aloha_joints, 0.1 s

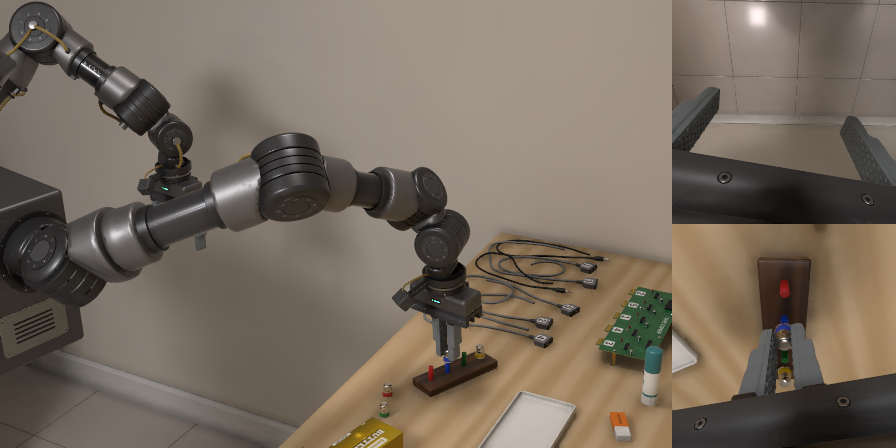R joints -46 130 11 73 -50 35 109, 517 -642 60, 9 0 -100, 0 100 0, 14. L joints 136 -11 -127 99 -37 38 -157, 456 -35 122, 0 0 -100, 0 100 0, 110. Torso joints 603. Camera -609 -1456 884, 67 63 -39, 67 -74 -3
[2.370, -0.184, -2.214, 1.731, -0.652, 0.659, -2.744, 1.00, -0.804, 2.262, 0.185, 1.275, -0.865, 0.616, 1.898, 0.13, 0.603]

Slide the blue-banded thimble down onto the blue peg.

[2.370, -0.184, -2.214, 1.731, -0.652, 0.659, -2.744, 1.00, -0.833, 2.249, 0.197, 1.279, -0.845, 0.593, 1.907, 0.07, 0.603]
